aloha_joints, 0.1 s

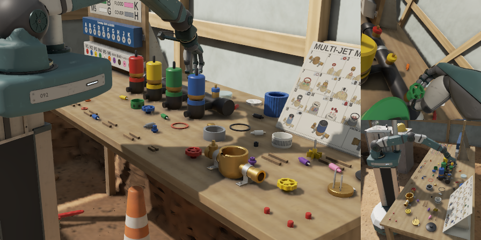R joints -96 71 48 24 0, -34 769 115, 0 -1 -100, -10 100 0, 38, tips 15 19 124, 24 73 125, 7 72 125. Torso joints 724. Base. Camera 940 -609 504, -57 76 -32, 80 60 1
[-1.672, 1.239, 0.836, 0.425, 0.006, 0.40, 0.015, 0.019, 0.124, 0.024, 0.073, 0.125, 0.007, 0.072, 0.125, 0.724, 0.000, 0.000, 0.000]

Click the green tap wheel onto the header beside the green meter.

[-1.672, 1.226, 0.840, 0.433, 0.006, 0.38, 0.015, 0.018, 0.124, 0.024, 0.074, 0.125, 0.007, 0.073, 0.125, 0.724, 0.000, 0.000, 0.000]
